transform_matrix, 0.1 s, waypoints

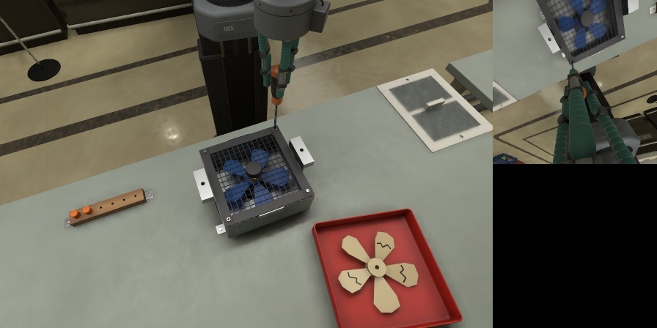R 368 56 252, 0 0 -100, 48 -88 0, 33. Base. Camera 807 -63 687, -50 4 -86, 15 99 -4
matrix: 0.876 0.483 -0.002 0.368 0.483 -0.876 -0.003 0.056 -0.003 0.002 -1.000 0.252; gripper: 0.033
base: 0.000 0.000 0.000

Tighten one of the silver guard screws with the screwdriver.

matrix: 0.893 -0.450 -0.003 0.369 -0.450 -0.893 -0.004 0.058 -0.001 0.005 -1.000 0.250; gripper: 0.024
